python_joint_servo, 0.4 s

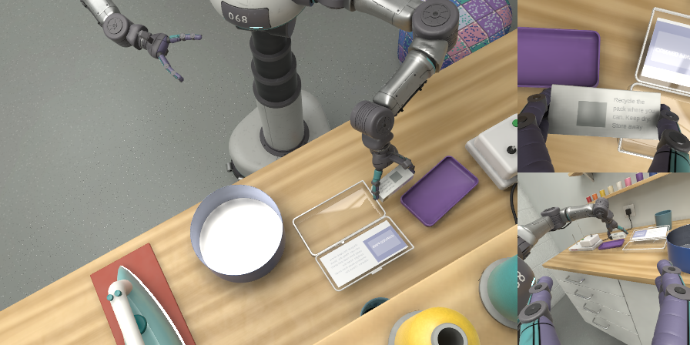R joints 142 79 30 138 14 -27 -5, 250 -90 1063, 17 98 -7, 95 -18 -25, 83, tips 0 -50 96, 8 49 97, -8 49 97. L joints 113 69 61 98 67 78 -4, 382 391 945, 29 40 -87, 81 -59 0, 83, tips 0 49 96, 8 -44 96, -8 -46 97. Torso joints 311. Camera 797 341 1927, -34 -21 -91, -28 95 -12
right.servo_j([2.470, 1.387, 0.518, 2.406, 0.247, -0.477, -0.086])
right.gripper.move(0.083)
right.move_thumb(0.000, -0.050, 0.096)
right.move_index(0.008, 0.049, 0.097)
right.move_middle(-0.008, 0.049, 0.097)
left.servo_j([1.974, 1.198, 1.063, 1.718, 1.170, 1.364, -0.062])
left.gripper.move(0.083)
left.move_thumb(0.000, 0.049, 0.096)
left.move_index(0.008, -0.044, 0.096)
left.move_middle(-0.008, -0.046, 0.097)
torso.move(0.311)

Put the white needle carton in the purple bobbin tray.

left.servo_j([1.971, 1.373, 1.011, 1.571, 1.138, 1.218, -0.287])
left.gripper.move(0.068)
left.move_thumb(0.000, 0.039, 0.099)
left.move_index(0.008, -0.030, 0.098)
left.move_middle(-0.008, -0.039, 0.099)
